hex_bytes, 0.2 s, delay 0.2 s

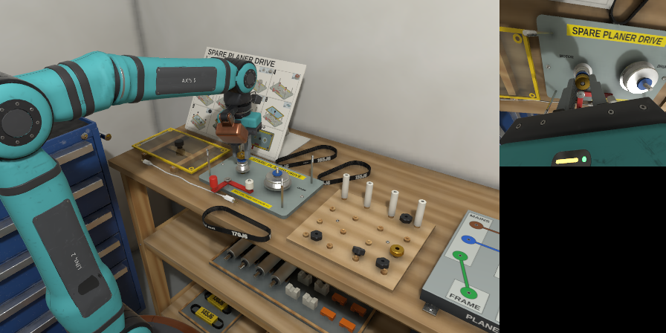R -47 536 972, 0 100 0, 93 0 -36, 25. Camera 612, -2 51 86, 100 5 0

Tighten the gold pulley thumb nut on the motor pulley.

8008008007FF80154DA4C
